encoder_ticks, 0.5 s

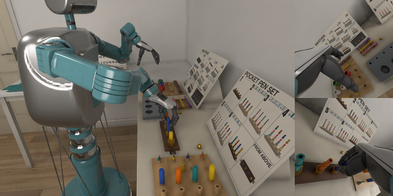R joints 89 45 -104 124 -144 96 -62, 471 -223 74, 6 -3 -100, 83 -55 7, 5, tips 16 36 123, 23 52 124, 7 60 125. L joints 51 48 -24 144 52 -115 56, 409 238 225, 0 0 -100, -100 0 0, 96, tips 15 12 123, 21 -106 124, 4 -106 125. Torso joints 286. Base. Camera 388 -909 492, 0 92 -40, 100 -3 -7
3065,2561,860,3463,412,3137,1348,5,16,36,123,23,52,124,7,60,125,2633,2593,1781,3681,2644,741,2688,96,15,12,123,21,-106,124,4,-106,125,286,0,0,2048

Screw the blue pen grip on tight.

3177,2316,758,3122,913,3275,1900,0,17,50,119,22,47,122,6,51,121,2633,2593,1782,3682,2645,740,2689,96,15,12,123,21,-106,124,4,-106,125,286,0,0,2048
